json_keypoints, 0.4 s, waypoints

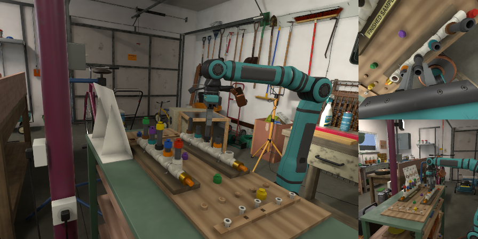R 510 -145 170, 1 0 -100, -55 -83 -1, 25. Camera 1126 525 376, -55 -80 -22, -83 55 6
{"arm": {"points": [509.0, -145.0, 289.6, 522.5, -125.8, 169.8, 497.4, -163.6, 169.5]}}

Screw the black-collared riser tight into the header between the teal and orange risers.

{"arm": {"points": [507.6, -143.1, 286.6, 513.4, -134.7, 166.6, 502.0, -151.9, 166.6]}}
